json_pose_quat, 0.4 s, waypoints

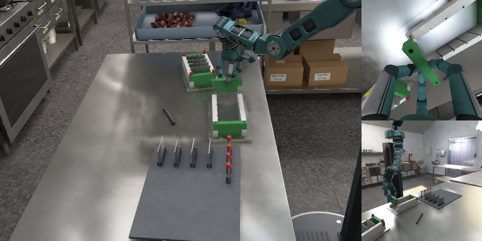R 453 -343 130, 19 10 -98, 84 49 22, 16, tips 0 -12 149, 22 12 153, -10 6 149. Base. Camera 490 1200 953, 9 -83 -55, -100 -7 -6
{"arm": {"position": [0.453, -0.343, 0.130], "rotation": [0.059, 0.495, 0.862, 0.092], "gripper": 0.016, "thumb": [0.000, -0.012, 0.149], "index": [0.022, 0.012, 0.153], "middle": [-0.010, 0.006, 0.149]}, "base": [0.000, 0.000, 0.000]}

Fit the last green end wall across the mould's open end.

{"arm": {"position": [0.453, -0.343, 0.122], "rotation": [0.065, 0.498, 0.860, 0.093], "gripper": 0.002, "thumb": [0.000, -0.005, 0.144], "index": [-0.003, -0.002, 0.139], "middle": [0.003, -0.002, 0.141]}}
